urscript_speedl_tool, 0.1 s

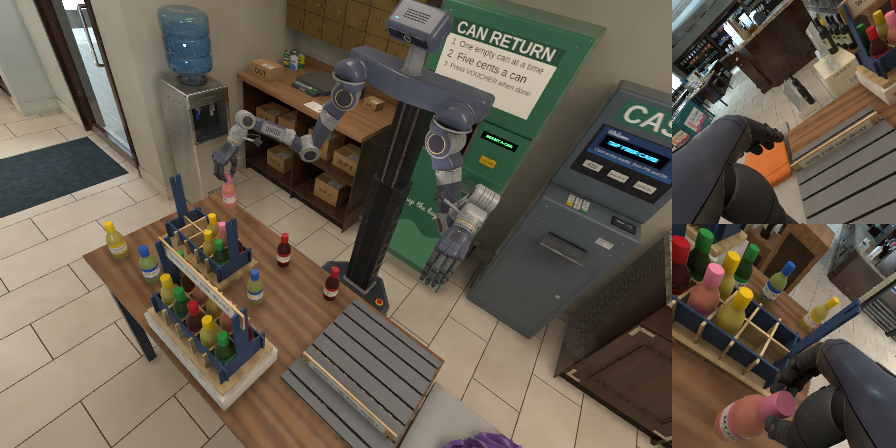R -316 812 1084, 0 100 0, -63 0 -78, 19, tips 15 28 124, 24 62 125, 7 62 125, -10 42 56, -22 41 51. L 376 666 580, -15 97 -19, 59 24 77, 96, tips 15 12 123, 21 -106 124, 4 -106 125, -13 -107 122, -28 -104 102. Base. Camera 1013, 11 67 73, 99 -15 0

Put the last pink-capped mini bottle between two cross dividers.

speedl(in_tool([0.020, 0.090, -0.071, 0.00, 0.00, 0.00]), a=5) # right
rq_move(244) # right
set_thumb([0.000, 0.000, 0.000]) # right
set_index([0.000, 0.000, 0.000]) # right
set_middle([0.000, 0.000, 0.000]) # right
set_ring([0.000, 0.000, 0.000]) # right
set_little([0.000, 0.000, 0.000]) # right
speedl(in_tool([0.000, 0.000, 0.000, 0.00, 0.00, 0.00]), a=5) # left
rq_move(0) # left
set_thumb([0.000, 0.000, 0.000]) # left
set_index([0.000, 0.000, 0.000]) # left
set_middle([0.000, 0.000, 0.000]) # left
set_ring([0.000, 0.000, 0.000]) # left
set_little([0.000, 0.000, 0.000]) # left
set_base([0.000, 0.000, 0.00])
